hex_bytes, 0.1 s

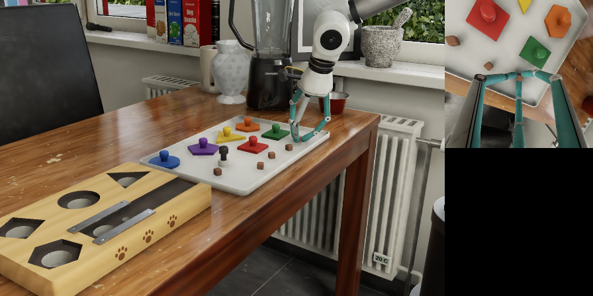R 196 412 1171, -16 94 30, 54 -17 83, 12, tips 0 -11 199, 12 6 200, -11 6 199. Base. Camera 430, 0 35 94, 100 0 0

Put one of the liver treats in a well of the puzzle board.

8188097BE800800800FFF800800800800800800800800800800800800
